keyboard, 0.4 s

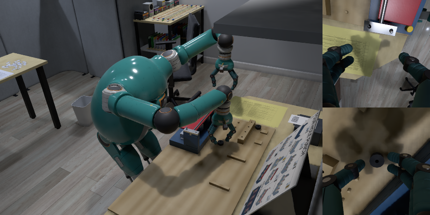R 214 811 1031, 0 100 0, -100 -1 -5, 38, tips 0 -28 145, 12 27 147, -12 27 146. L 270 675 1298, 1 100 0, -91 1 41, 79, tips 0 48 146, 12 -47 146, -12 -48 147. Base. Camera 852, -4 52 86, 100 7 0

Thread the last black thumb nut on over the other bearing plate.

R> f10 x3 thumb 0 3 0 index 0 -5 0 middle 0 -4 0
